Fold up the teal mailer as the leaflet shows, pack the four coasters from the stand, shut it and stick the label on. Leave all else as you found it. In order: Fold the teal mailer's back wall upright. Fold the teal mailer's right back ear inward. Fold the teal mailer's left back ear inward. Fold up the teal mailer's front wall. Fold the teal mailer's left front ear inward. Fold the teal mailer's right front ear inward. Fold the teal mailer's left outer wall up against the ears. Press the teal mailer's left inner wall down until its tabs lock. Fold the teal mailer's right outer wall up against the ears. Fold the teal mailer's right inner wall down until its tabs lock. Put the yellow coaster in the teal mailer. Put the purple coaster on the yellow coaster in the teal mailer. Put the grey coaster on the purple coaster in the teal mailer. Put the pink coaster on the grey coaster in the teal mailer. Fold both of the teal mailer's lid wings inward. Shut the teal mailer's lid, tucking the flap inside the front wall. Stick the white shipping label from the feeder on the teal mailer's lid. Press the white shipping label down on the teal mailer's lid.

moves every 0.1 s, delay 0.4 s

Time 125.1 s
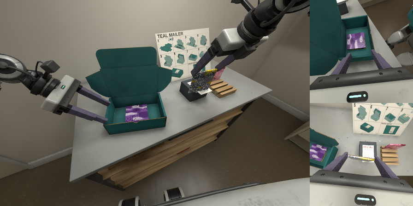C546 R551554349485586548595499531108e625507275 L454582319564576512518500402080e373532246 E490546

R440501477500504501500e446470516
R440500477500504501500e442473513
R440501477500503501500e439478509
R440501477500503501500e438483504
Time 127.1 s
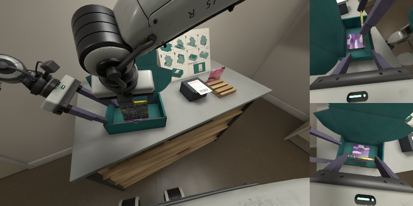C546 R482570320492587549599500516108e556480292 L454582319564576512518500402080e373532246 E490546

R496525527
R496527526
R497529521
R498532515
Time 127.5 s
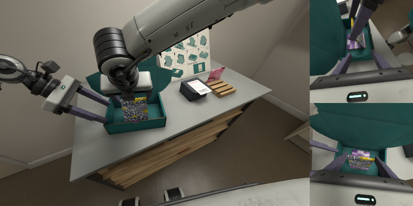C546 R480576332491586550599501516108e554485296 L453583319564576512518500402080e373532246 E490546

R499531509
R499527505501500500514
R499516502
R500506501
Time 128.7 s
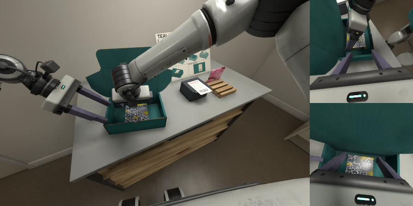C546 R478594342492586550599500516122e547498304 L454582319564576512518500402080e373532246 E490546

R541470493
R554474499e557485485
R560480504500499499500
R561485508500497499500
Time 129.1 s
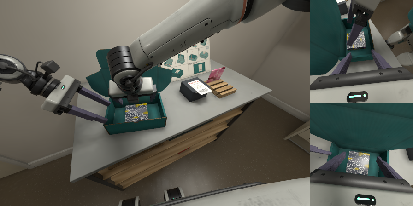C546 R483581335492586550599500516125e553490299 L454582319564576512518500402080e373532246 E490546

R562490512499496499500
R563494516499495499500
R563497517500494499500e567535480
R561498518500494499500e563545479
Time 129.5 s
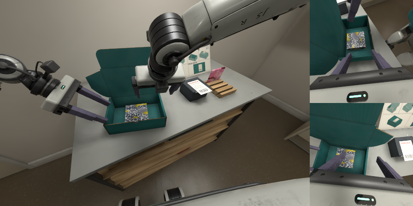C546 R505570335491586550598500518125e577483293 L454582319564576512518500402080e373532246 E490546

R560499522500495499500e551546479
R558499529499496499500
R553500536499496499500
R549500541500496499500
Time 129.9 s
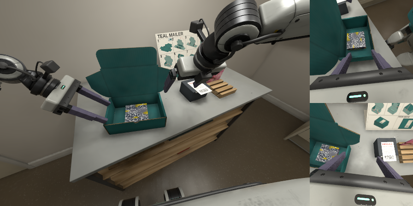C546 R532567342486586549596500527125e608493285 L453582319564576512518500402080e373532246 E490546

R547500544501497499500e507518499
R547500545501497499500e502512503
R547501545500497500500
R546500545500497500500
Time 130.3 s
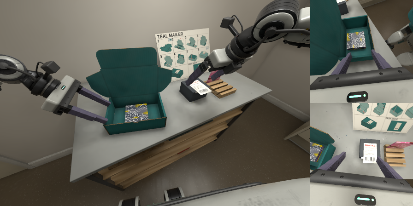C546 R556567355483587547594500534125e625511277 L453583319564576512518500402080e373532246 E490546

R546500545501497499500
R545501544501496499500
R542506542501497499500
R536510537501497499500
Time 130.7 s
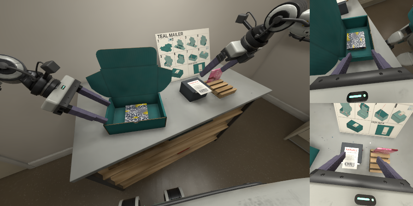C546 R577567374480587545592501539125e627516278 L453583319564576512518500402080e373532246 E490546

R521508522
R506503509
hold
hold
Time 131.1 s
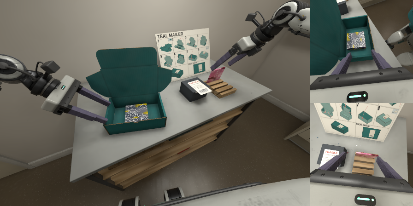C546 R596568392478587544590501544125e620517287 L453583319564576512518500402080e373532246 E490546

hold
hold
R498507503
R496514506500501500500
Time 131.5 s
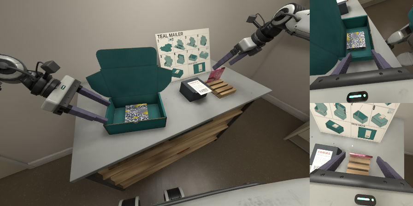C546 R600570396478587545589500545125e617519291 L454583319564576512518500402080e373532246 E490546

R494518508
R495516507500501500478
R497510504
hold
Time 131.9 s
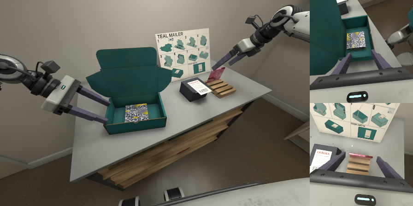C546 R599571397478587545590500544125e616519292 L454583319564576512518500402080e373532246 E490546

hold
hold
hold
R500497500500500500495
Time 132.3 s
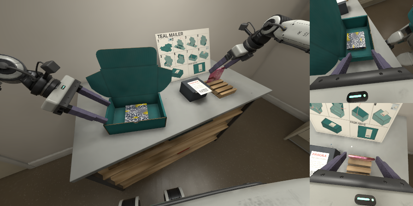C546 R598577399479586545590500543108e615521294 L454583319564576512518500402080e373532246 E490546

R500482499
R502464496e498483497
R506454486 L499506500
R507455475
R494467467499501501500
R476480463499502501500
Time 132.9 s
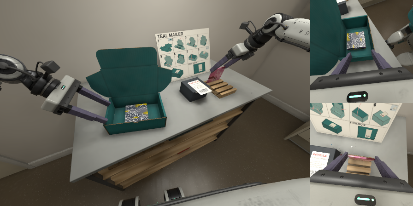C546 R598574399479586545590500543108e615520293 L454583319564576512518500402080e373532246 E490546

R461491462500503500500
R454498463500503500500
R452502464499503500500
R452502464499503501500e504496491
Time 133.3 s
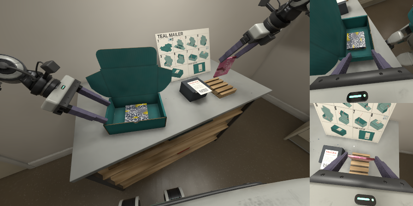C546 R599556389479586546591500543108e620513285 L453583319564576512518500402080e373532246 E490546

R451502463499503501500e501493494
R451502463499503501500e498492498
R451502464499503500500e494489503
R451502465499503500500e490484506
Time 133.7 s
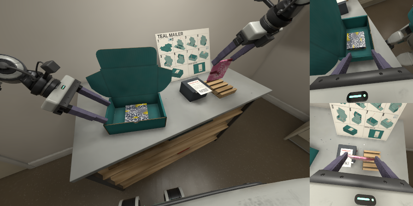C546 R581553373482586547593499538108e627514276 L454582319564576512518500402080e373532246 E490546

R450502466499503501500e485480509
R448501469500503501500e479476513
R446501473500503500500e470472518
R445501476499502500500e462469520
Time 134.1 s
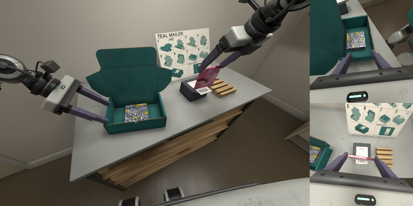C546 R560554356484586548595499533108e626510275 L453582319564576512518500402080e373532246 E490546

R444501478499502501500e457470519
R444501479500503501500e452471517
R444501479500503501500e447474515
R444501479500503500500e444477511
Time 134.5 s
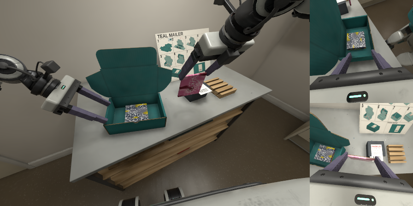C546 R538554342487586549596499527108e616499281 L454583319564576512518500402080e373532246 E490546

R445500479500503500500e442481508
R445500479500503501500e442484504
R444500479500503501500e441488501
R448501480500503501500e445493498
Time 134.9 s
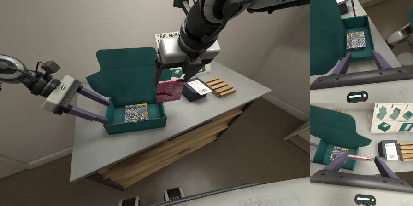C546 R514555333489586549597500523108e595486288 L454583319564576512518500402080e373532246 E490546

R468501488e467497497
R490500497
hold
hold
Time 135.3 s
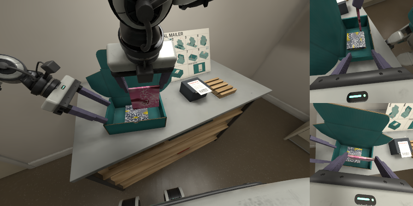C546 R490555323492586550598499517108e568479290 L454583319564576512518500402080e373532246 E490546

hold
R500520501
R500539501
R500540501
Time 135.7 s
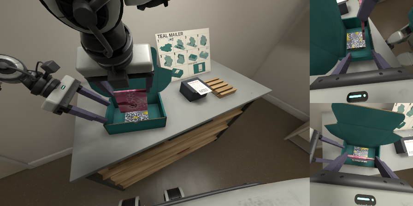C546 R482555319492586550599500516108e560478289 L453582319564576512518500402080e373532246 E490546

R499530505
R498519517
R496512529
R495513533
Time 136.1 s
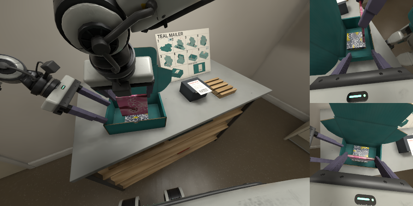C546 R482563320492586550599500516108e558480292 L454582319564576512518500402080e373532246 E490546

R496520533e493515511
R496526528e490516511
R496529525e490518511
R496529520e492518511
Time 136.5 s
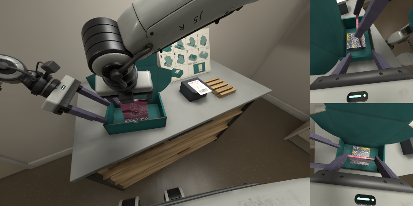C546 R480571327492586550599500516108e555485296 L453583319564576512518500402080e373532246 E490546

R498532515e492517510
R498531509
R499528505500500500514
R500517502
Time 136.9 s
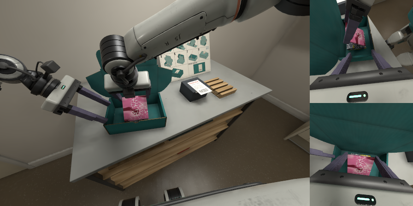C546 R479581339492587549599499516108e552492301 L454582319564576512518500402080e373532246 E490546

hold
hold
hold
hold
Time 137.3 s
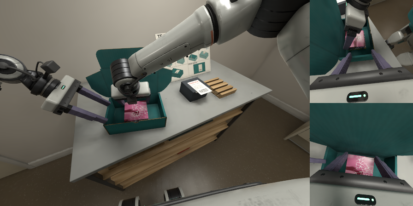C546 R478594343492587549599500516108e548499304 L454583319564576512518500402080e373532246 E490546

R500498500
R500489495
R502479489500500500493
R504473485500499500500
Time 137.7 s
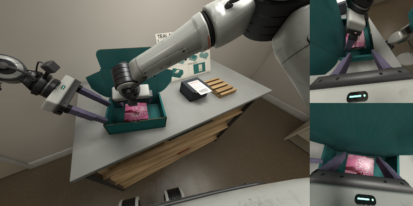C546 R478595343492587549599500516122e548500305 L454583319564576512518500402080e373532246 E490546

R508472484499496500460
R522473486498488499460
R538474487497479499460e566487491
R549477488497471499468e587498488
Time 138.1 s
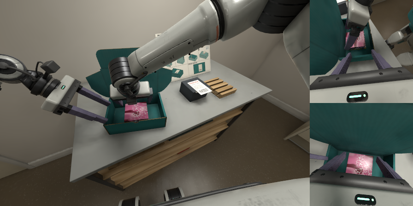C546 R479589340492586550599500516122e550496303 L454583319564576512518500402080e373532246 E490546

R554482491497466499500e595515484
R549489497497466502500e590532483
R541493502498467504500e579551485
R536497506499467506500e564565487
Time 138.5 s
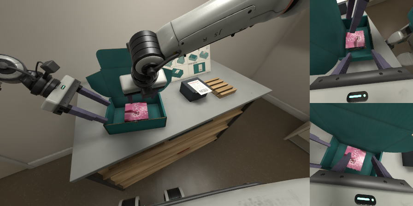C546 R490576334482588544592500539082e567489300 L454582319564576512518500402080e373532246 E490546

R533500510500467508500e548564486
R531502514501467509500e529553489
R528502520502467510500e514544496
R522501529502469511500e498534508
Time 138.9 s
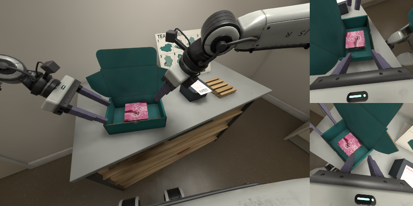C546 R510571332459587527561504579050e606502293 L453582319564576512518500402080e373532246 E490546

R512499544504476512500e482524522
R502498553505483512500e470515531
R498499551504488510500e466509529
R498500545504491508500e464505527
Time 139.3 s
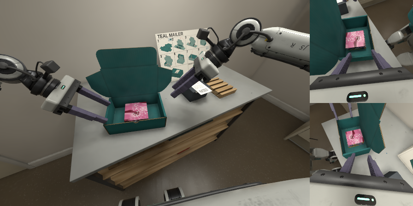C546 R523571340439579503516509598050e621526289 L453582319564576512518500402080e373532246 E490546

R498499539504492506500
R498499525503495503500
R498501510
hold
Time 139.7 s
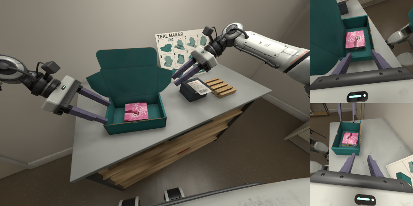C546 R525570360427567489490505599050e610534300 L454583319564576512518500402080e373532246 E490546

hold
R484500499 L499509500
R472500496501500500500 L500511500
R479500485 L499511500
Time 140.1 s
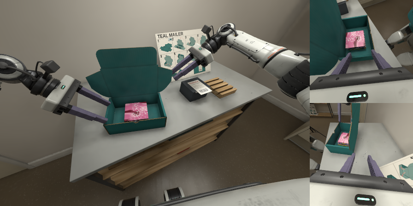C546 R524570369424564487483501599050e598535307 L453582319564576512518500402080e373532246 E490546

R494501475500500500503
R499501470
R493501470500500500508
R483501475
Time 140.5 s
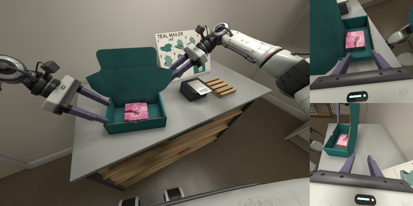C546 R517570367425565487483500599050e597535308 L454583319564576512518500402080e373533246 E490546

R475502481
R470504489
R468506497499500501460
R467506503499500500460
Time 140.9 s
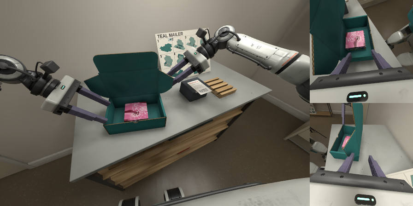C546 R515570354425565489484499599057e607536302 L453582319564576512518500402080e373533246 E490546

R469504505499500500460e479497513
R480501505
hold
R499501502501501500479
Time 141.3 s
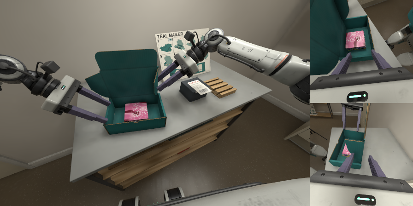C546 R503571350425564487483500599058e605537303 L453583319564576512518500402080e373533246 E490546

R500501501500501500482
hold
hold
hold
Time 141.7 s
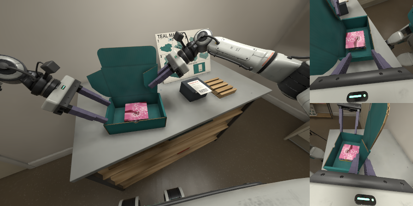C546 R496571351425564487483500599016e599536307 L454583319564576512518500402080e373533246 E490546

L491498503500501500470
L480486506501502498500
R500501503 L464478509502502492500
L451481513502501488500
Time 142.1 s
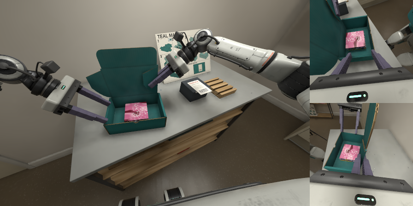C546 R496572351425565486483501598008e599536307 L454583319564576512518500402080e373533246 E490546

R500501502501501500500 L456486530501500489500
Re501500500 L470489547501500494500e516498537
L482491552
L486493550
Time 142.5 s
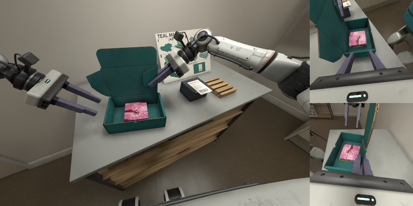C546 R496571351425564486483501599008e599536307 L442576321570570511516500401050e372533243 E490546

L496494545
L514495537
L522497519
L517499494
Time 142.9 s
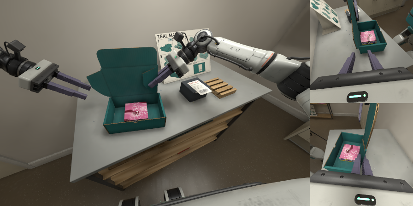C546 R496572351425564487483501599008e599537307 L429572340576564512516499401050e377534254 E490546

L518499477500500500503
L515501471
L520501475500500500508e483497476
L526502483
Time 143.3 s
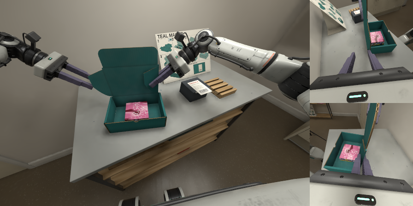C546 R497572351424564487484500599008e599537306 L433570351576564512516499401050e389533269 E490546

L529504492
L531505501
L531505508500501499460
L530504513500500500460
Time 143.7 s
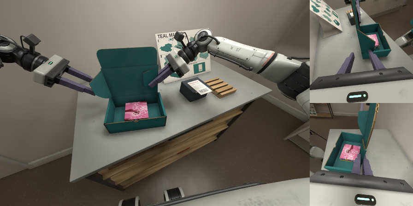C546 R496571351425564487482500598008e599536307 L441570341575565513517500401057e380532259 E490546

L524502512500500500460
L513499507
hold
L499500501500499500460
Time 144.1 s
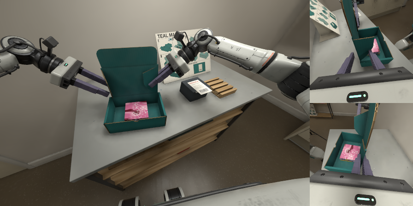C546 R496571351425564487483500598008e599536307 L454572342576564512516499401058e382532261 E490546

L499500500
hold
L500500500500499500518
hold
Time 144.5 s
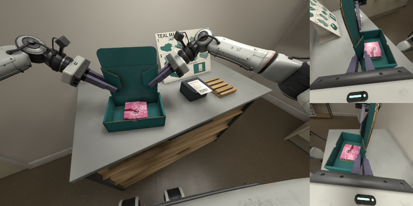C546 R496571351424564487483500599008e599536306 L458572345576564512516500401010e385533265 E490546

hold
hold
hold
hold
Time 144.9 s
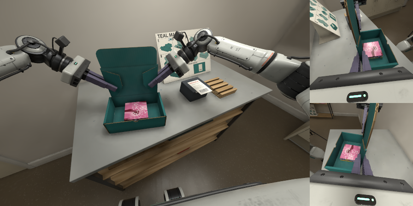C546 R496571351425564486482500598008e599536307 L459572344576564512516499401008e385533265 E490546

L493500498500500500529
L477500492
L466497490
L463490497
L469479510
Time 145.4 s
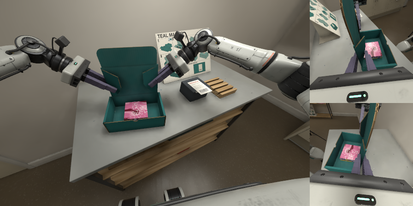C546 R496571351424564487484500599008e599536306 L459572344576564512516499401026e385533265 E490546

L478466525
L491457532
L507454530e536472532
L522454524
